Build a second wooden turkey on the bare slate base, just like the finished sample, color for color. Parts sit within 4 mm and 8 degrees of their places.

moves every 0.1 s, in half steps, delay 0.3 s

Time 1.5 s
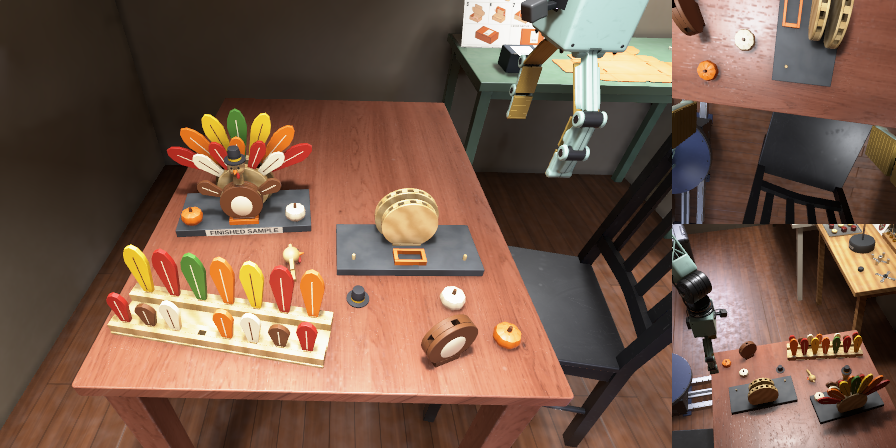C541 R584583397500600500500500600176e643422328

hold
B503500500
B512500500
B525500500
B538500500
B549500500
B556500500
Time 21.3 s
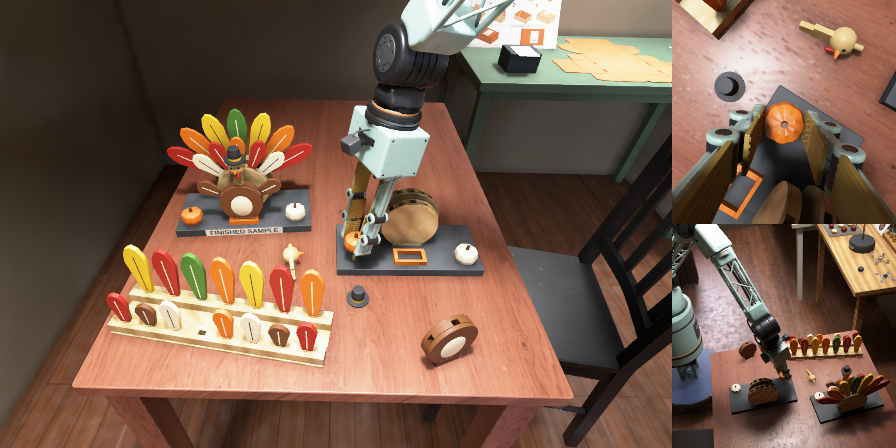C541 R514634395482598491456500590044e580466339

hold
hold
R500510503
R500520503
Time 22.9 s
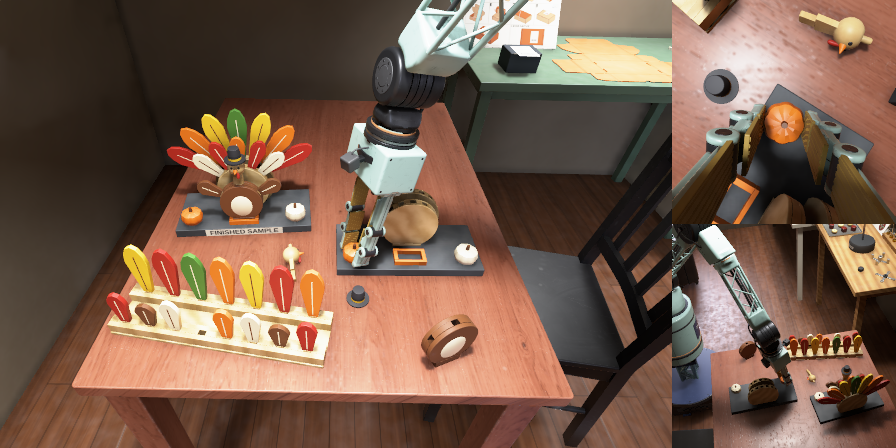C541 R514642395481598491457500590044e577470342

hold
hold
R500486500
R500458500
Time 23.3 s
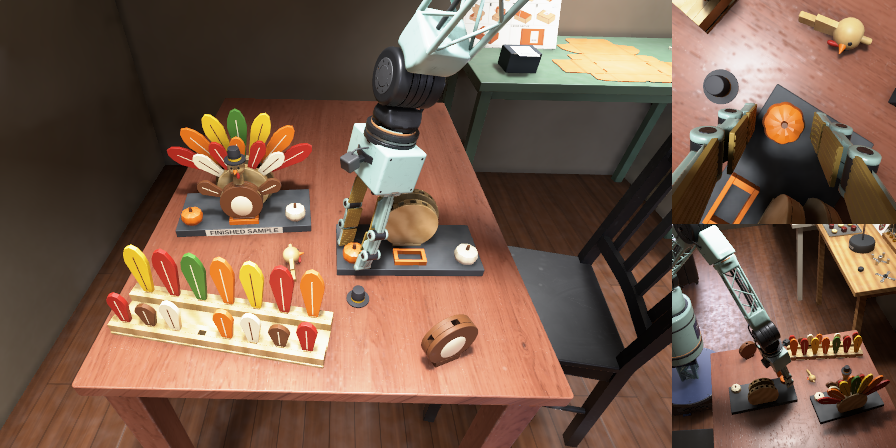C541 R514642395481598491457500590064e577470342

R504434493
R513426482500500497500
R526434461501500496486
R543446439504500493500
R554458423504500490500
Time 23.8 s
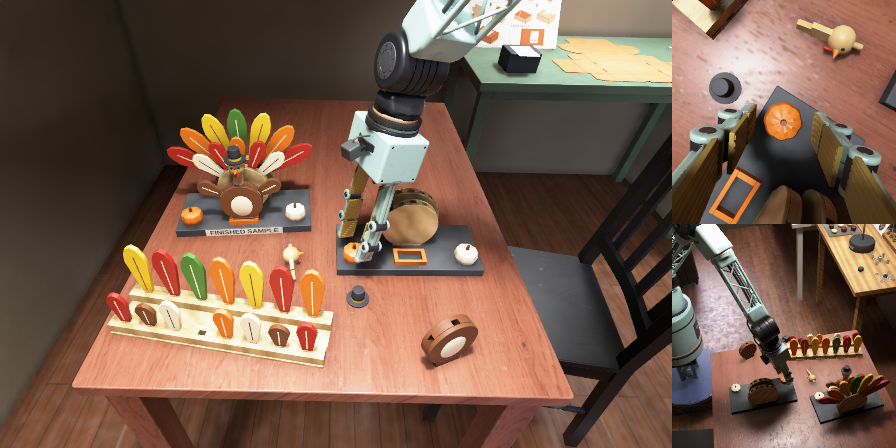C541 R514634395481598491457499590064e580465338

R558466418502502489500
R560472414501502487500
R560476414501502487500
R561478412501502487500
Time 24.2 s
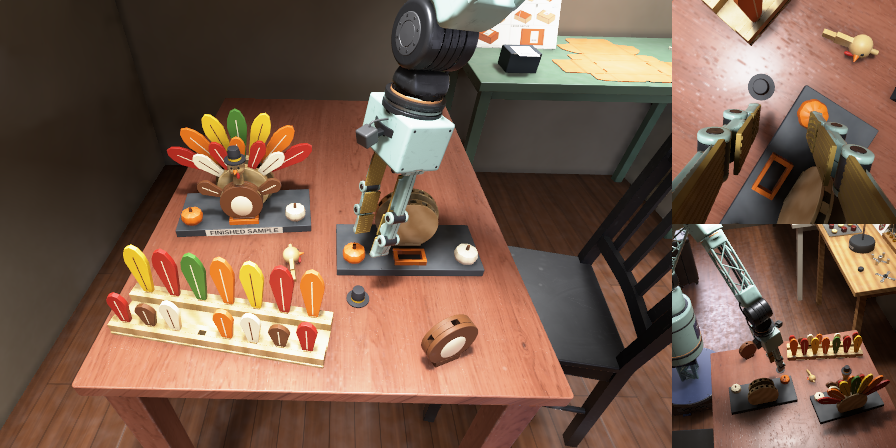C541 R522623383484599495457498590050e587453326

R561482412502500486500
R560486414502500486500
R560490417501502487500
R554498423499502489500
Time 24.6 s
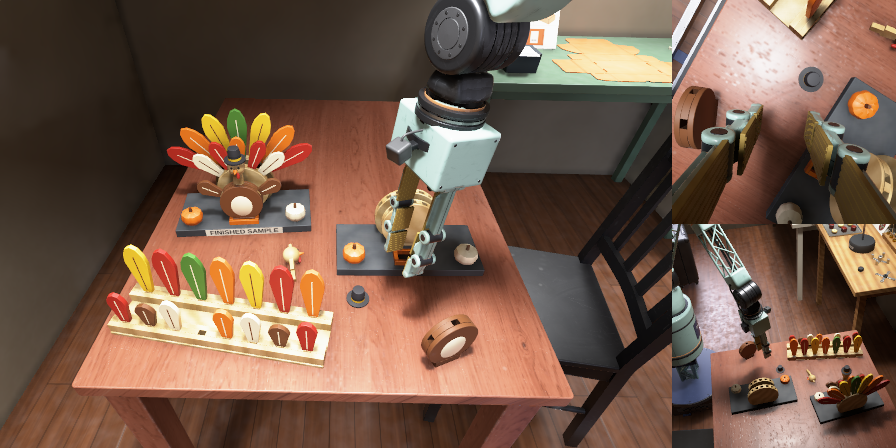C541 R534617366490599498459498591050e594443311

R547506432
R532518454498500493500
R517526478
R504526493
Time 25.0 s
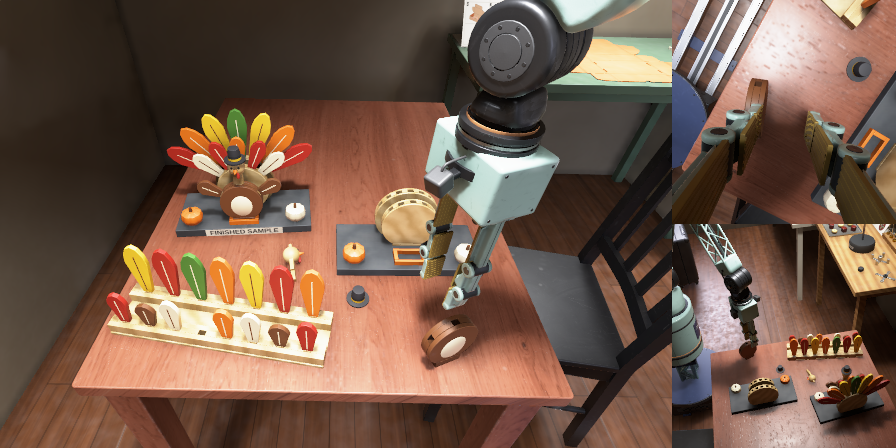C541 R546615349496600501460498592050e600436298

R501514498
R501504498
hold
hold
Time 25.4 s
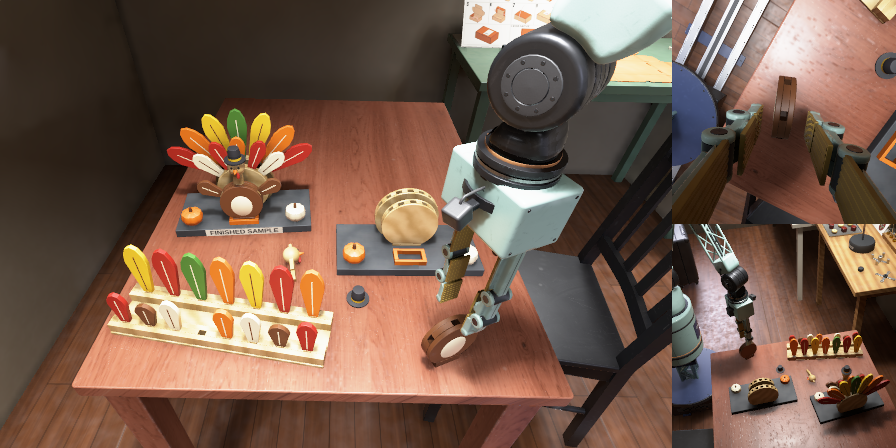C541 R551619342499600501460499592050e599436297

R499520502
R499540502
R499546502
R500534500
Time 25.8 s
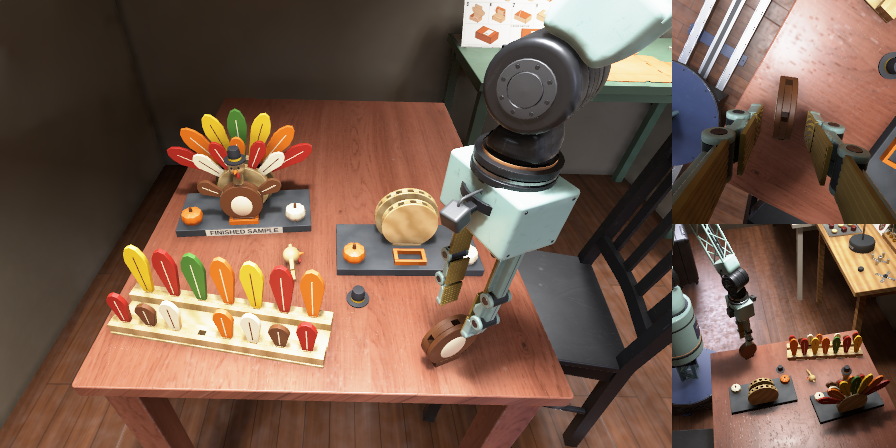C541 R551620342500600500460500592050e599436298

R500518500
hold
hold
R500500500500500500460
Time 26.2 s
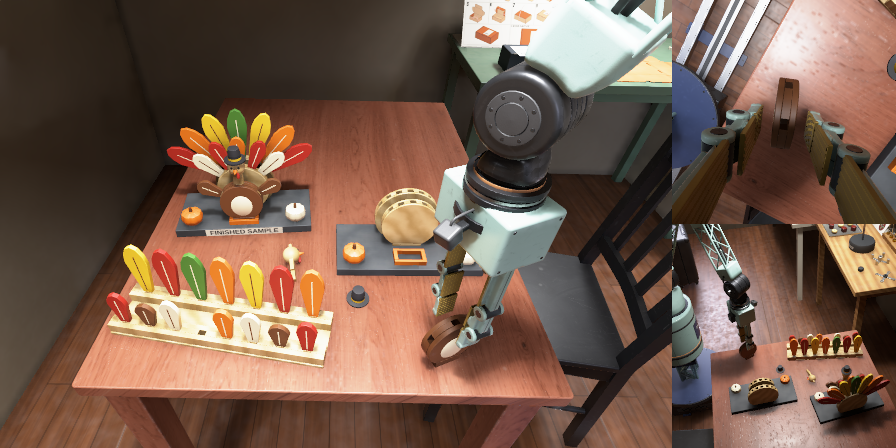C541 R551628342500600500460500592050e593440303

hold
hold
hold
hold
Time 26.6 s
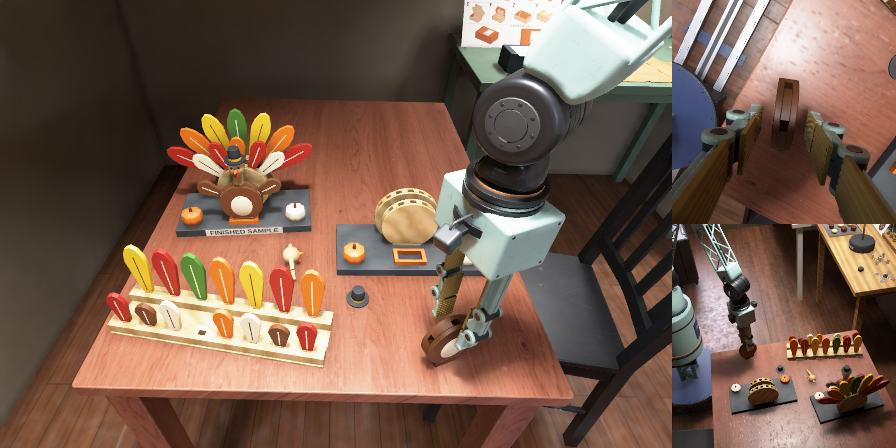C541 R551628342500600500460500592050e593441303

hold
R500496503
R499474507500502500500
R497448519500504500500
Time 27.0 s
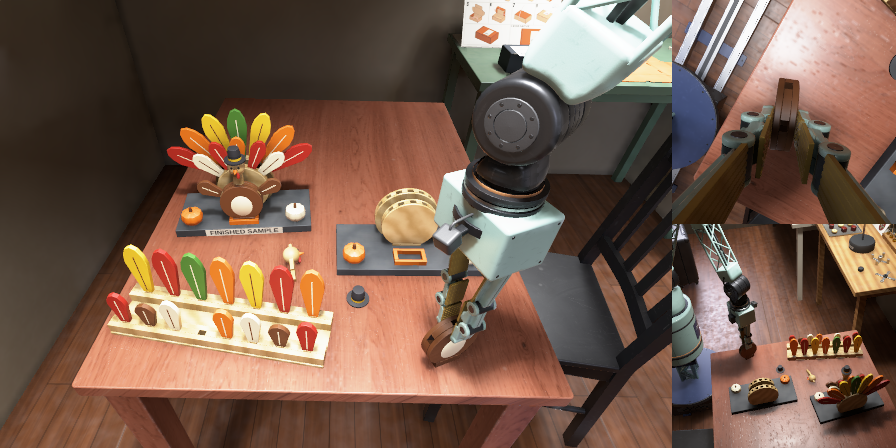C541 R551628342500600500460500592024e593441303

R492440549500510500500
R487450582500516500500
R484464600498520499500
R483472605501522498500
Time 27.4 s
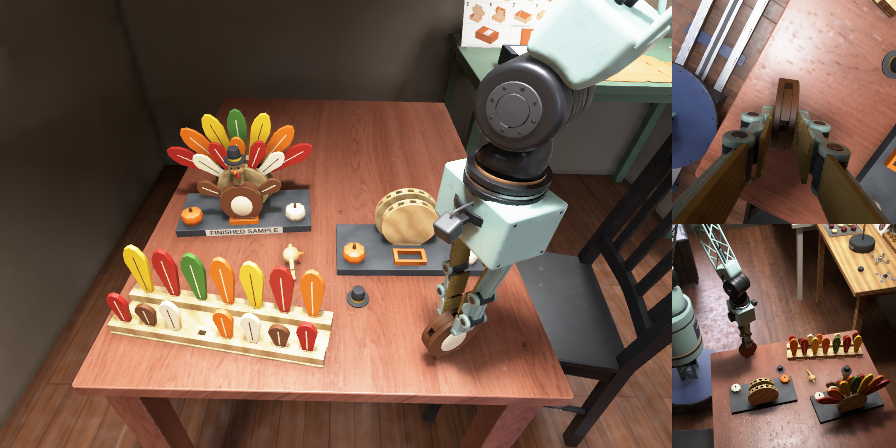C541 R550623344500600500461500592024e596438301

R482480609504524498500
R482484609504526498500
R483490607504524501500
R484496603504520501500
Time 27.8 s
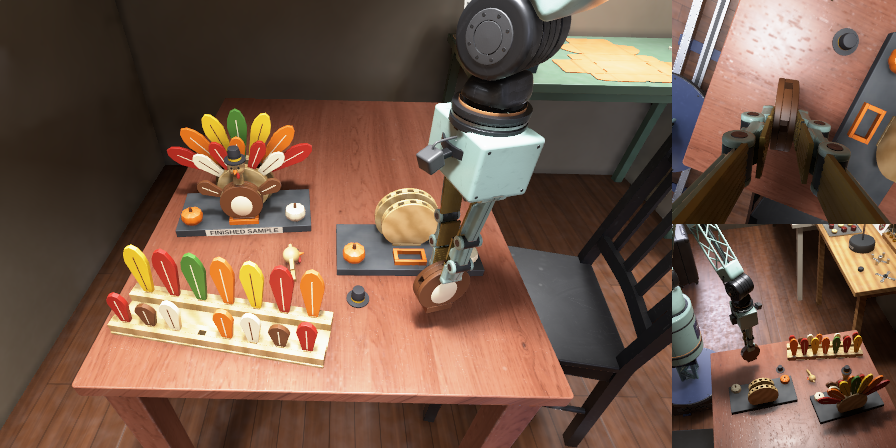C541 R547614362500600498474502596024e598440307

R486504592504516501500
R488514574506514500500
R493524547
R496528523504504501500
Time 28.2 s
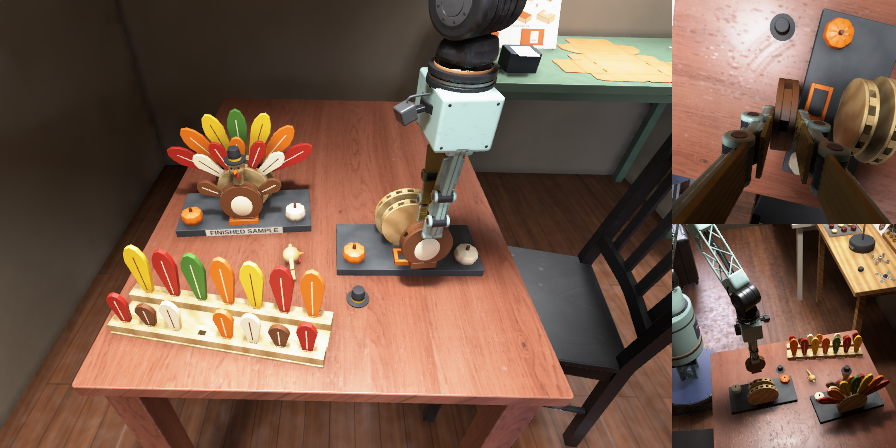C541 R544612384500600498490502599024e596446318

R498518506
R500508500
R500500500
hold
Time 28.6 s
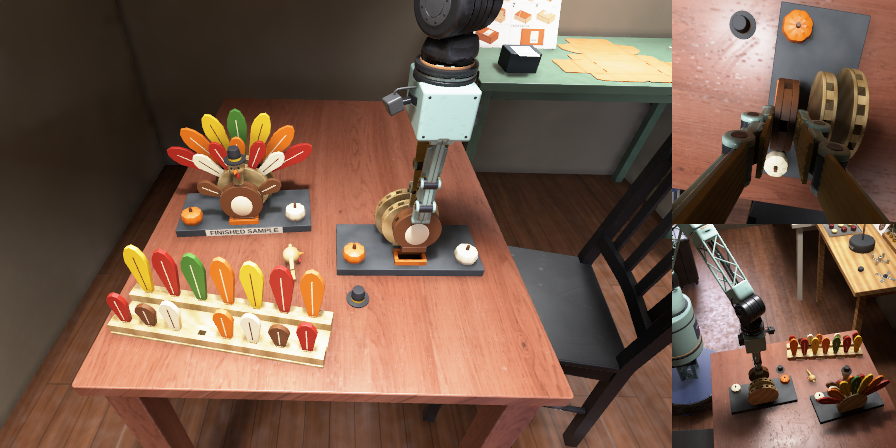C541 R542616395500600499497501600024e593451326

hold
R498510499
R498522499
R497524500
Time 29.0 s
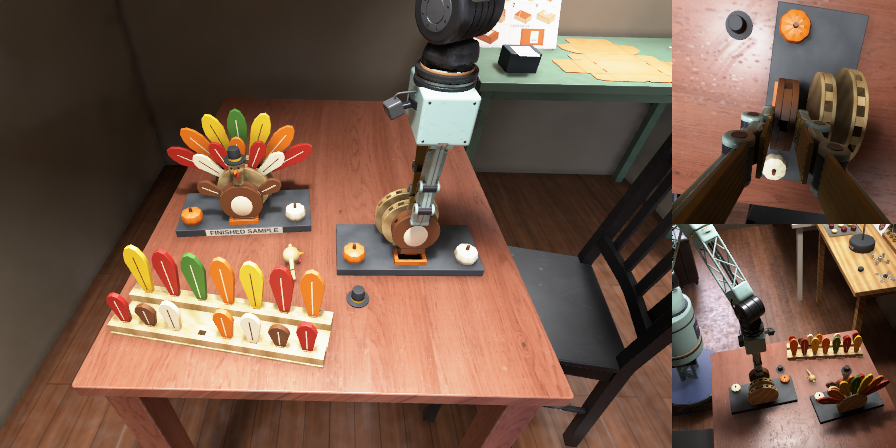C541 R542617395500600500497500600024e593451326

R497518500
R498516499
R498522499502500501500
R500516500
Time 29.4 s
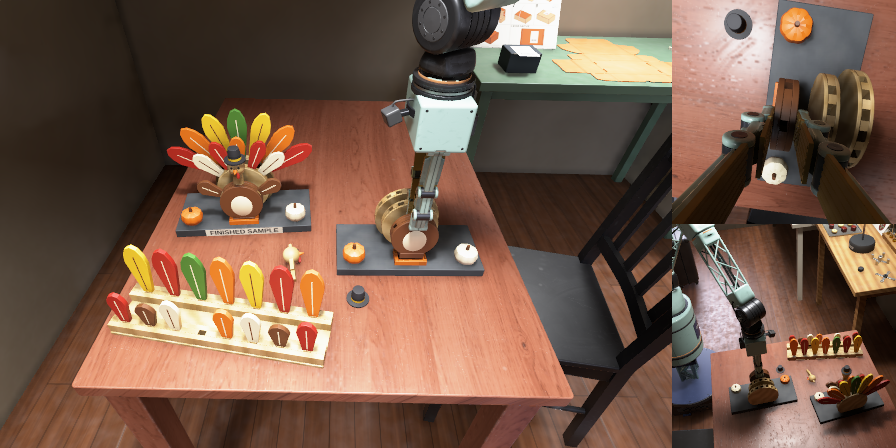C541 R542620395500600499497501600024e591453328

R500506500
hold
hold
R500504500500500500510
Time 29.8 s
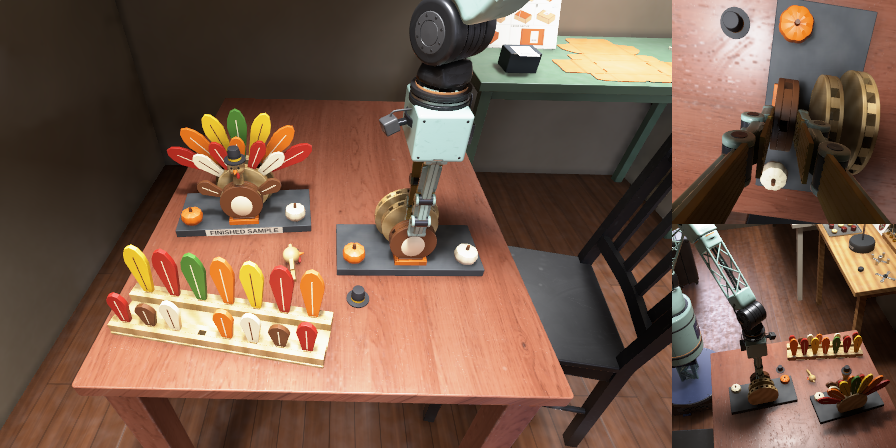C541 R541623395500600500497500600024e590454329

R500504500500500500507
hold
hold
R499486502
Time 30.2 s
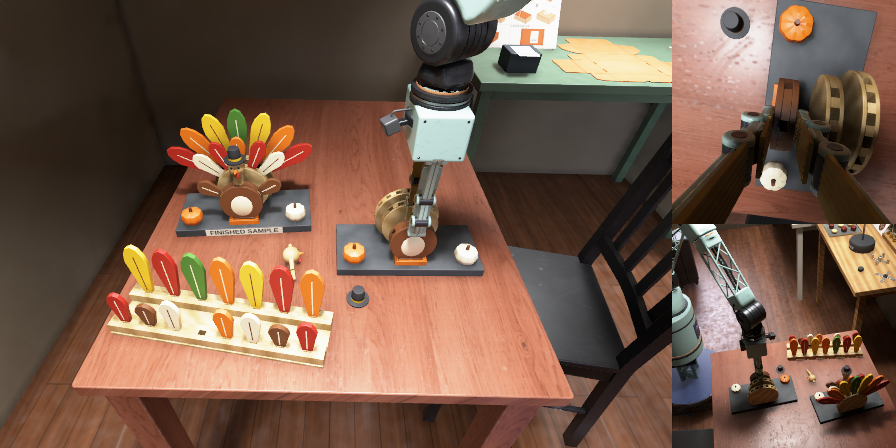C541 R542623395500600500497500600024e590454329

R499458502
R486440501498508499500
R460444500497522495500
R429470499496536489519
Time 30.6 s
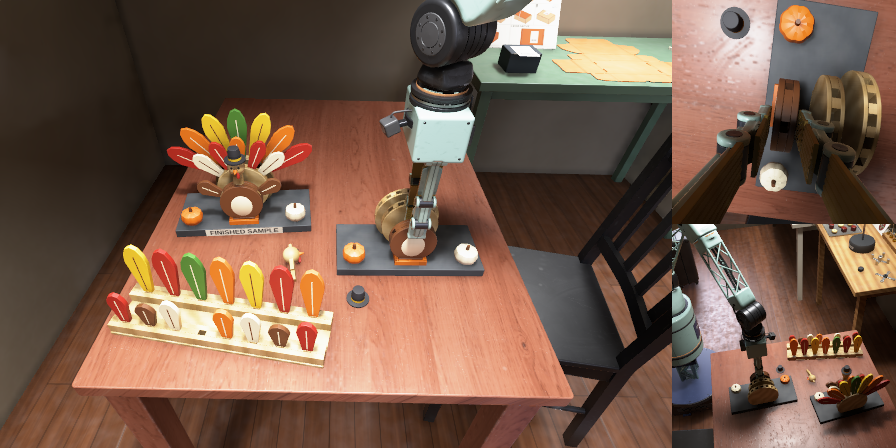C541 R541623395500600500497500600031e590454329

R408496499496550483500
R397512500495560482500
R397522500495566482500
R401524498496568483500
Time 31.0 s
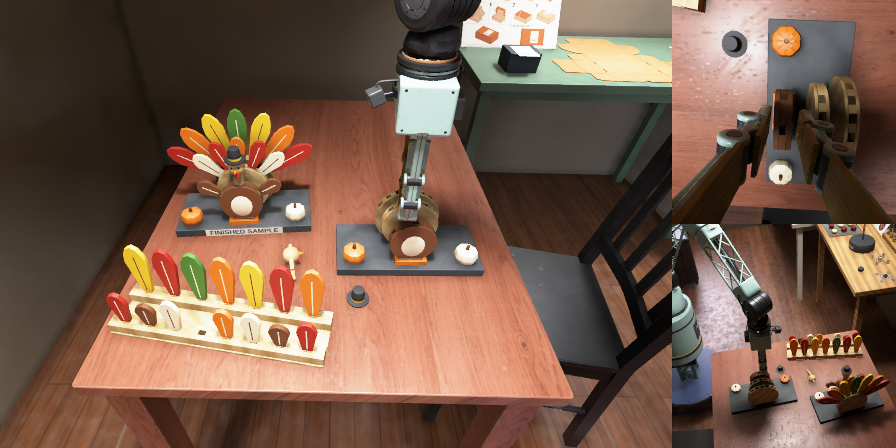C541 R534613395503600499511501599033e588453326

R403528498496568483500
R403530498496568483500
R403532498496568483500
R403536495495566485500
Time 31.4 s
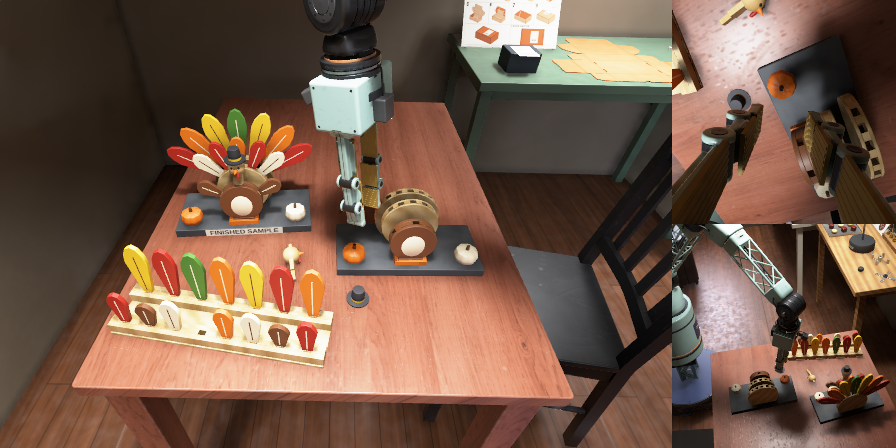C541 R513615395514599492554499584050e570467332

R405542496495562485500
R413544493495554488500
R427546492497544492500
R453544490498530496500
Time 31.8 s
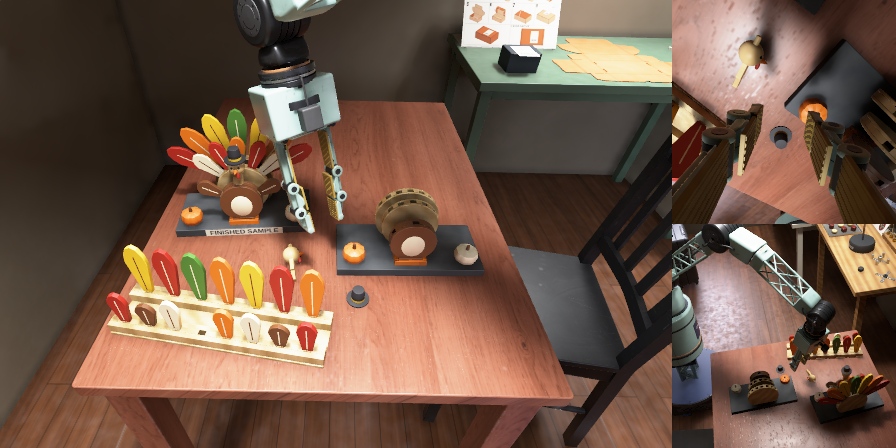C541 R494621395521596480587491549050e553486339

R477542490498518499500
R495530490
hold
R501502498
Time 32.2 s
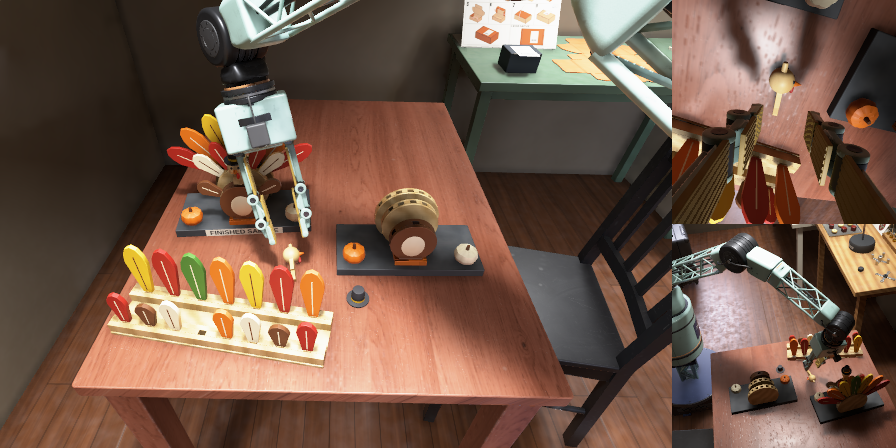C541 R479629393522593472597484520050e542505345

hold
hold
R505518497500502503500
R511534494499502504500
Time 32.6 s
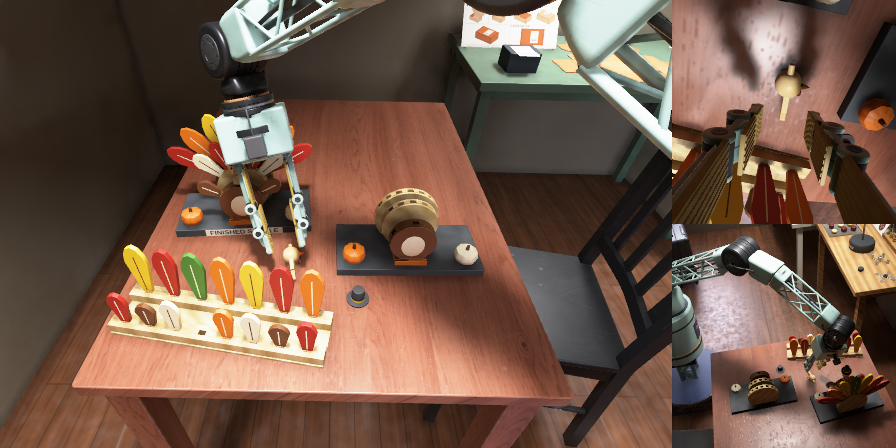C541 R478633392521593470597484517050e542506345

R511546491
R508542488500500503500
R508536488
R505526491
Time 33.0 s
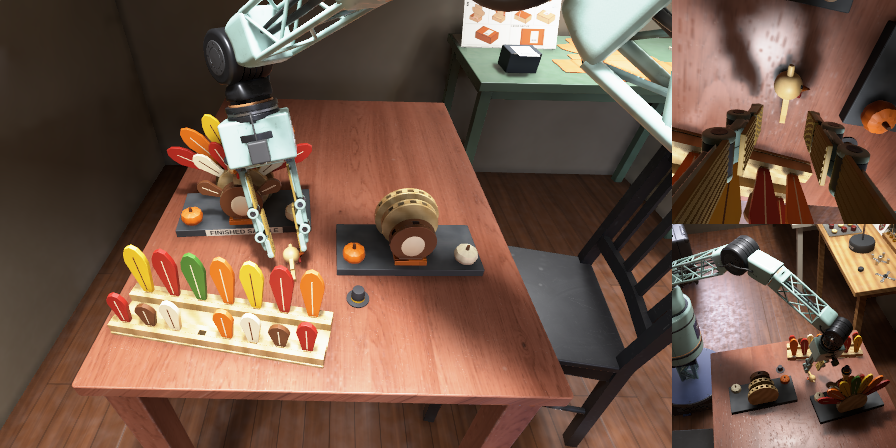C541 R479637391519593470598485516050e542506346

R504514495
hold
R500498500
R499500502500500500460
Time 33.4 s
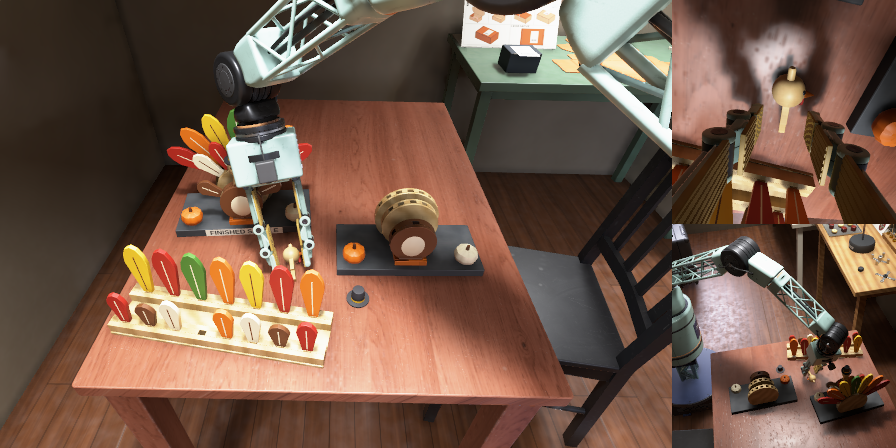C541 R481644389518594470598486516050e542506346

R500502500500500500460
R500500500500500500460
R500500500500500500460
R500500500500500500469
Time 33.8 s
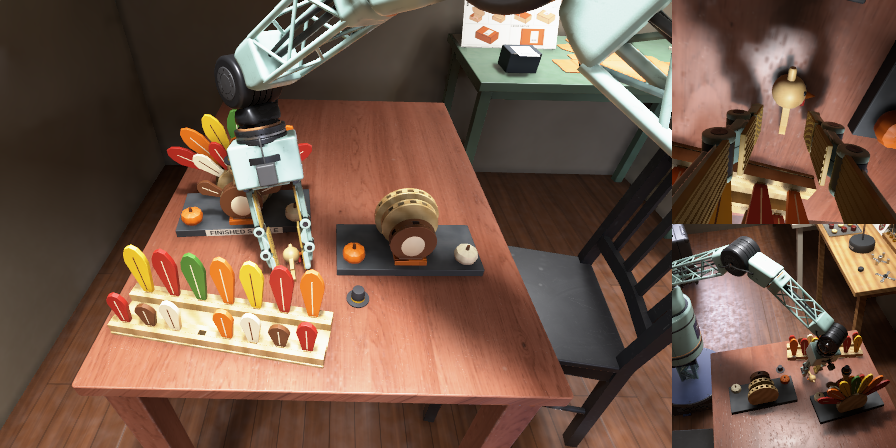C541 R481645389518594470598487516050e542506346

hold
hold
hold
hold
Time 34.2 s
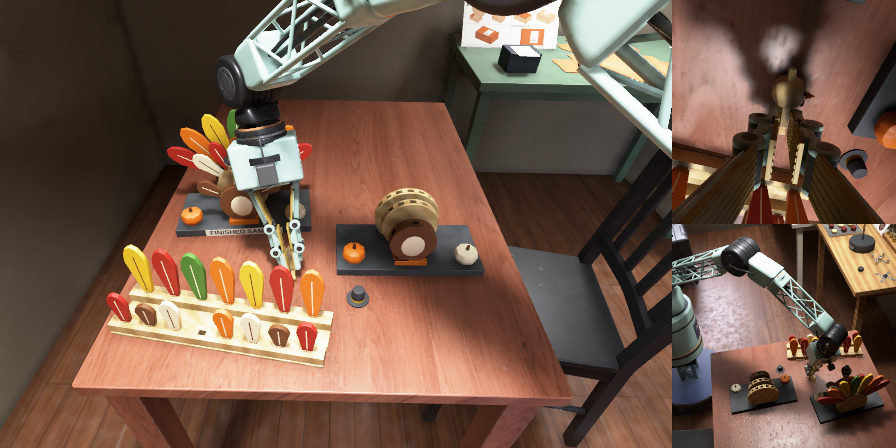C541 R481645389518594470598487516008e542506346

hold
R507470501505506497500
R517440502514516491500
R539422505527530481500
R560432507538544472500
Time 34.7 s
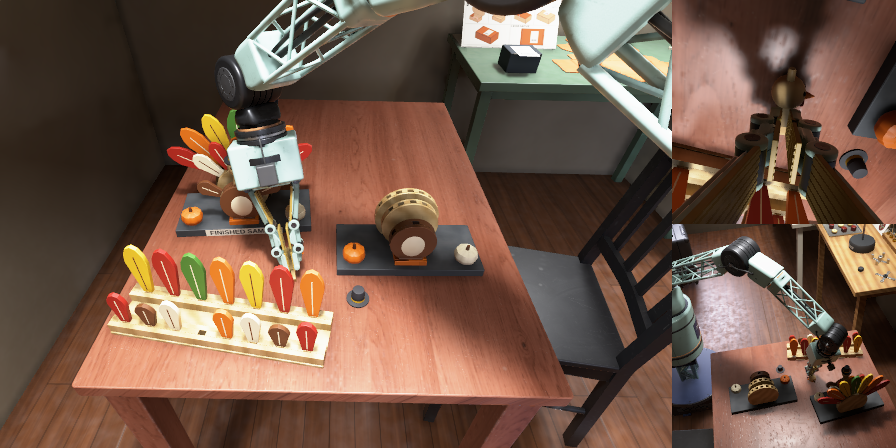C541 R481645389518594470598487516007e542506346

R570442508543550469500
R567448508546552466500
R566456507546552463500
R566458507546552463500
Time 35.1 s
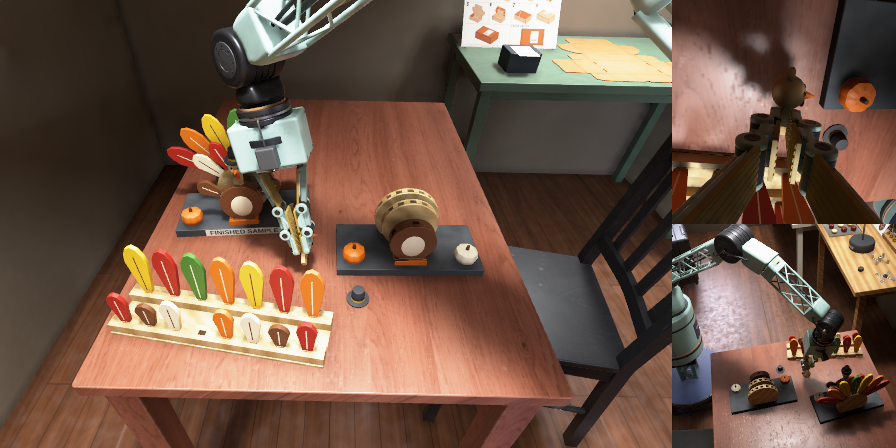C541 R489632390523596481597475492007e547493339

R564460509546552463500
R564462509546552463500
R566466507546552463500
R568464507544552464500
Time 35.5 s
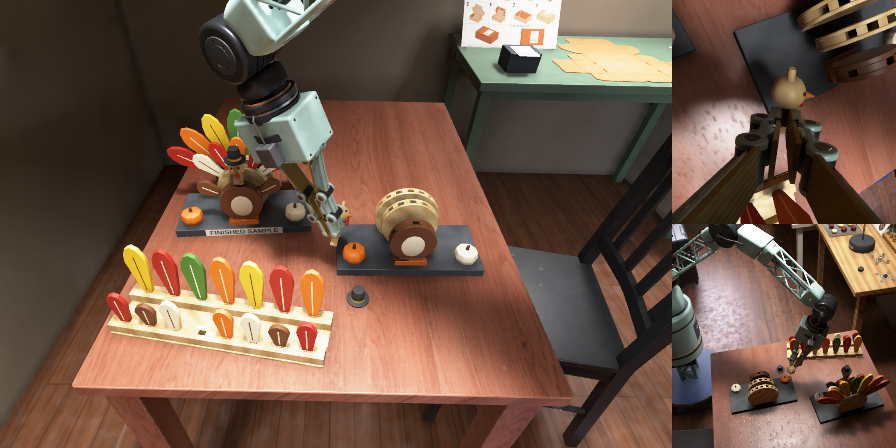C541 R502622392539592499579466448007e549483330

R573466508544554464500
R576468508542552465500
R576474508537546466500
R571482507531538471500
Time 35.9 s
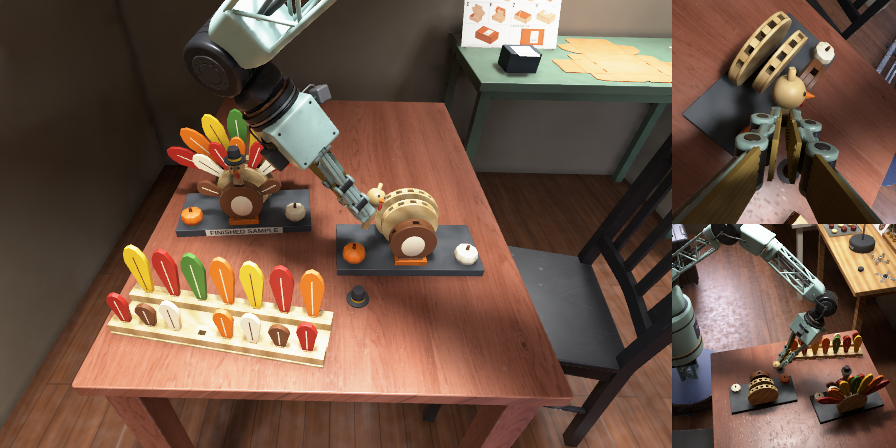C541 R516614393559580508545475414007e546483327

R551502505521528479500
R527518502512516486500
R510520501505508491500
hold
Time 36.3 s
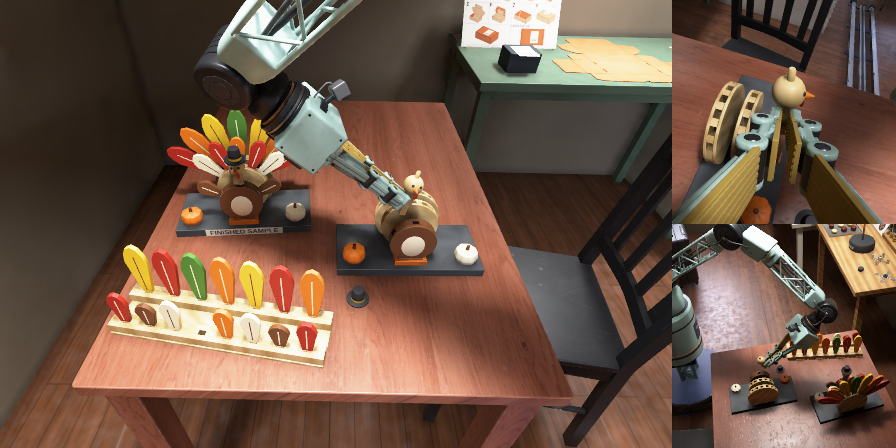C541 R531608395576565505511495401007e545487331

hold
hold
R500508500
R503516500
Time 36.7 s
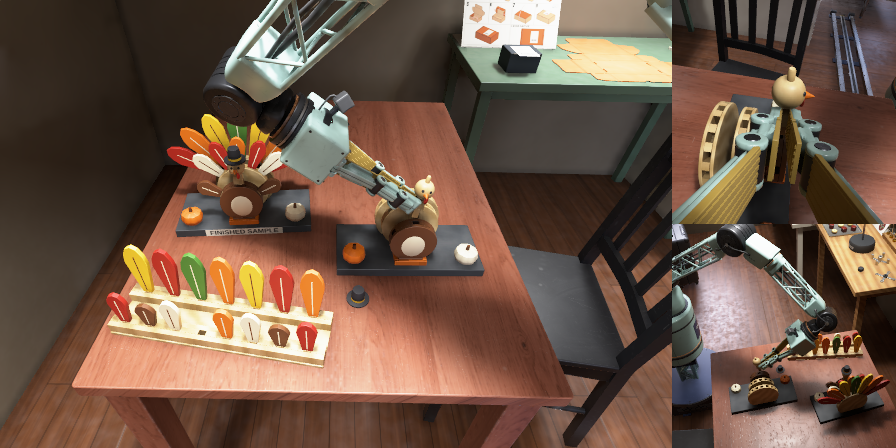C541 R535611395580560502502500400007e543492334

R504518501
R507514501
R508510499
R508510499
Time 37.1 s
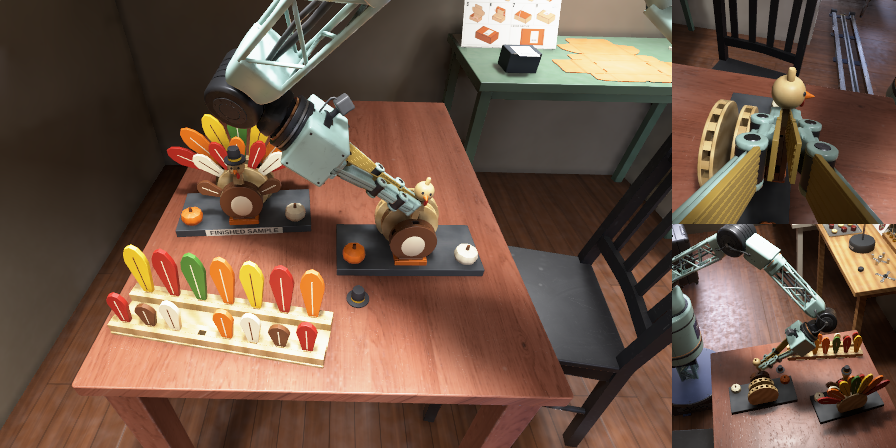C541 R535613395580560502503500400007e543493334

R500510500502498491500
R492514501503498481500
R492514501502498483500
R498508499
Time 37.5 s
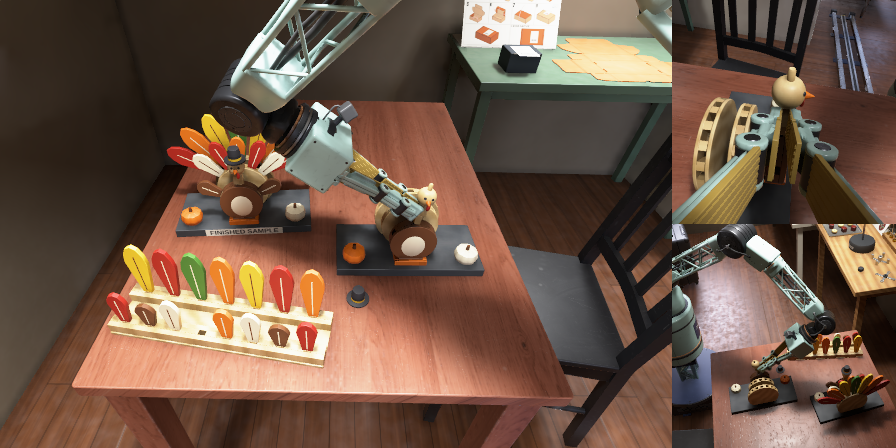C541 R537615395580560502503500400007e543493335

hold
R500500500500500500500
hold
R500500500
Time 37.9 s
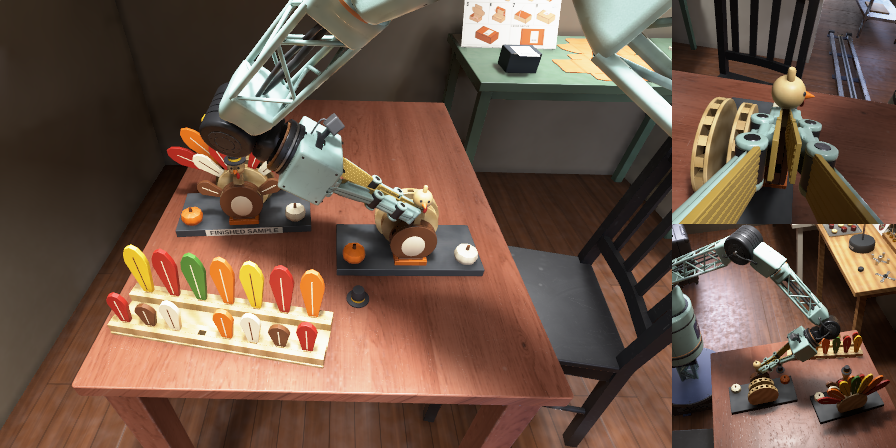C541 R536617395585552503504500400007e537501336

hold
hold
hold
R502500501
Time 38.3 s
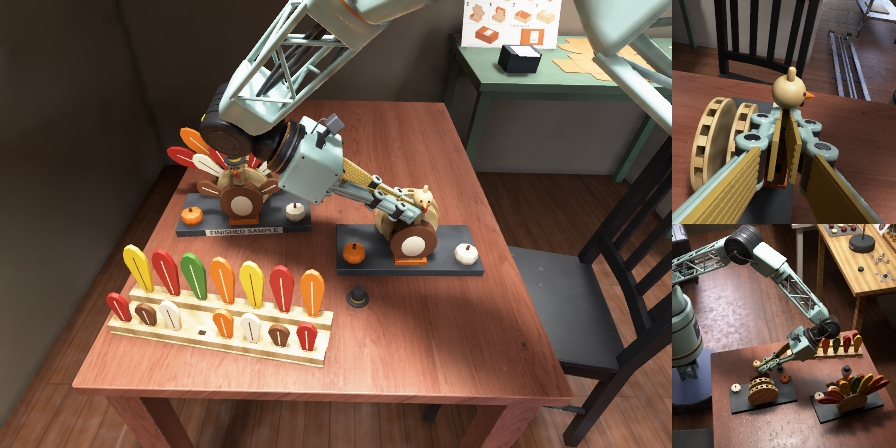C541 R536617395585552503503500400007e537501336

hold
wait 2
R498510499500500494500
R496518499501500490500
R497516500
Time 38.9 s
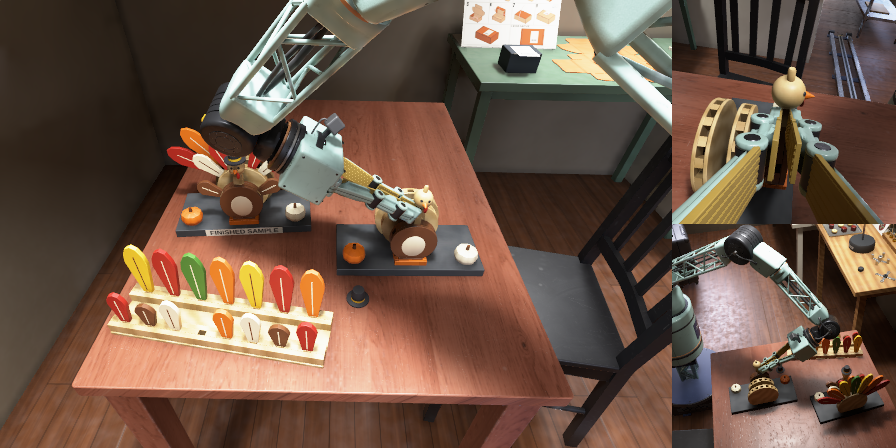C541 R536617395585552503503500400007e538501336

R500504500
hold
R500500500500500500515
hold
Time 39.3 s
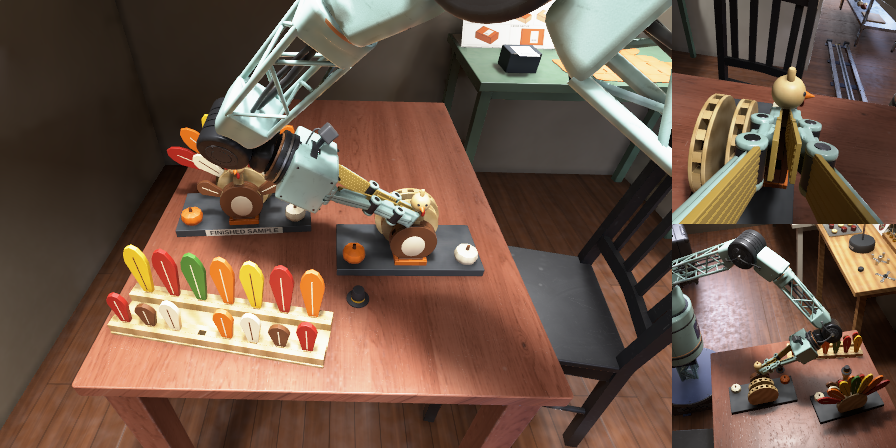C541 R535619395588547503503501400007e535505337

hold
hold
hold
hold
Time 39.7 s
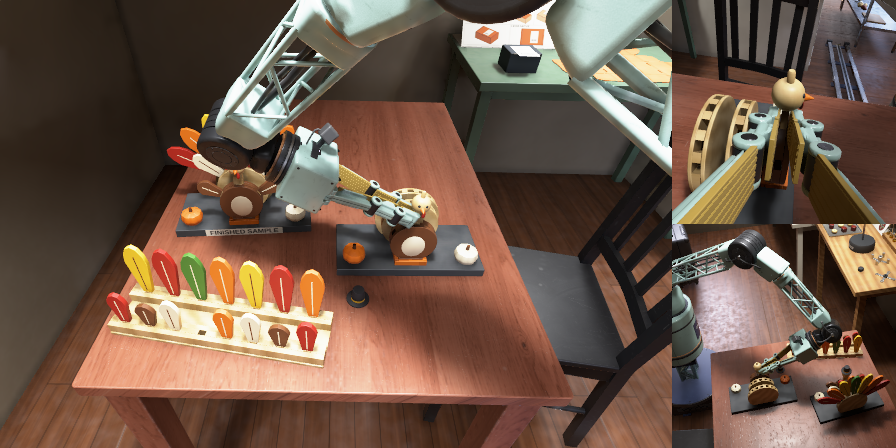C541 R535619395588547503503501400017e535505337

R496498499
R474488499
R450474496499500502500
R430462492500502506500
R422456482502502513504
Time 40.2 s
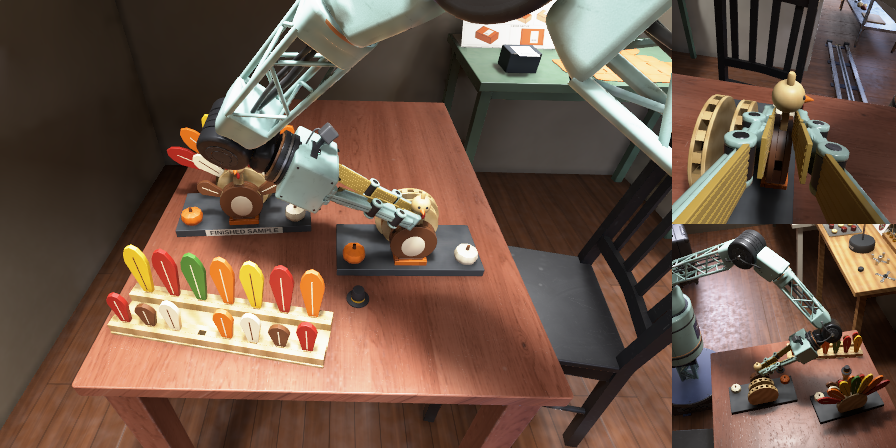C541 R535619395588547503503501400022e535505336

R420454464501504520500
R423456446502504525500
R426462433501506530500
R430470422501508533500
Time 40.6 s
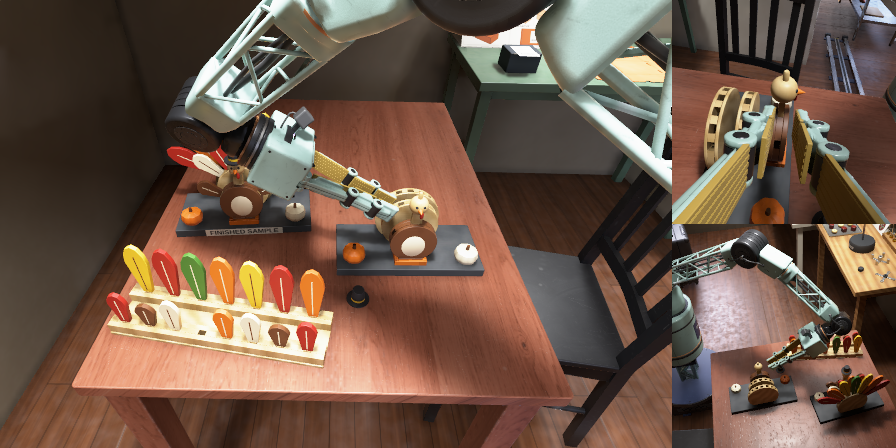C541 R522612393586552502502501400022e532506333

R434480418501508535500
R435490411501508538500
R437500408500510540500
R439512409500510540500
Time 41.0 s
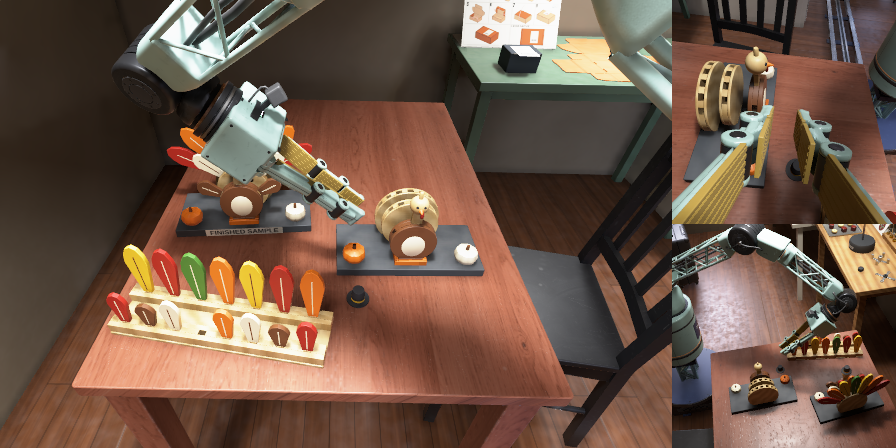C541 R507605380574567501499502400026e533495323

R443524410500510540500
R446536413498508538500
R454552422497508537500
R460564433497508534500
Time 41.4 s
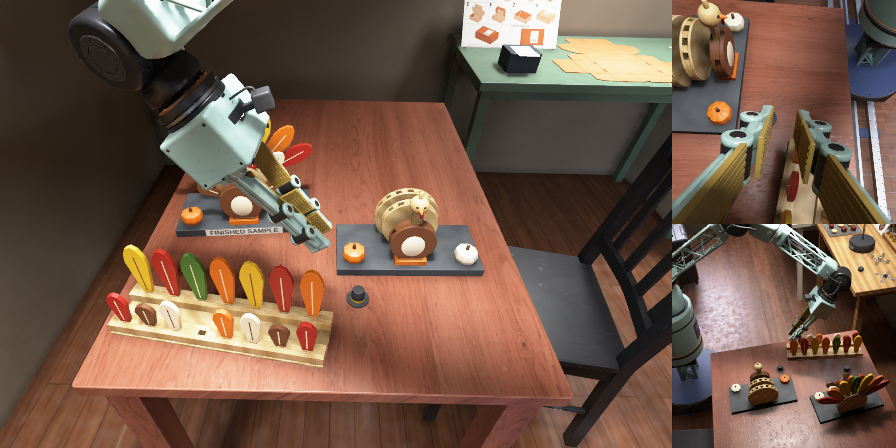C541 R494605362556583499493504400026e538481312

R471568451499506528500
R481564467499504523500
R492554485497504516500
R500540494
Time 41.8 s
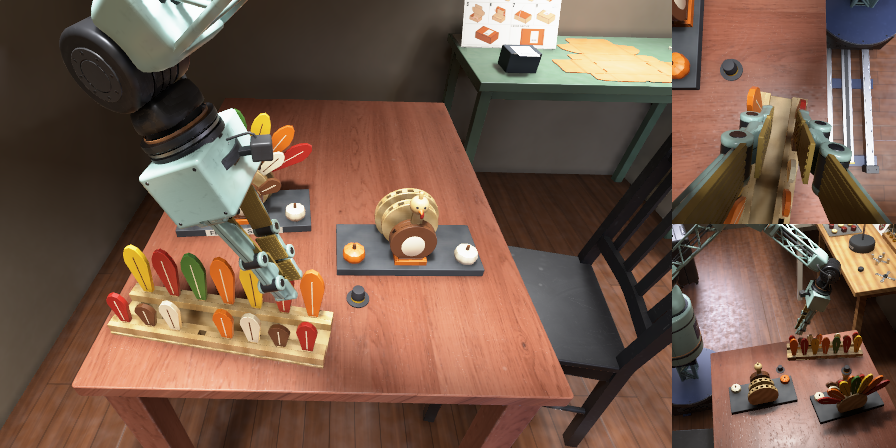C541 R484615346536593498488502401026e542473304

R500520500499502507500
hold
hold
R500502500
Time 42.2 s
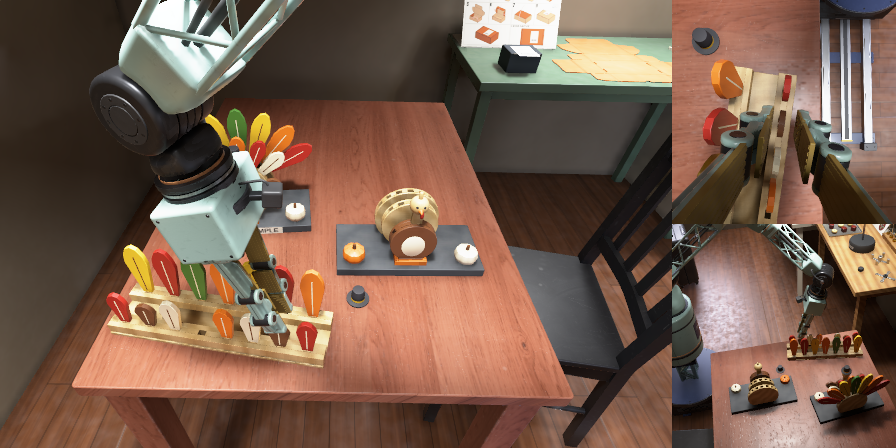C541 R481626342527596496486500401026e542473303

hold
hold
hold
hold
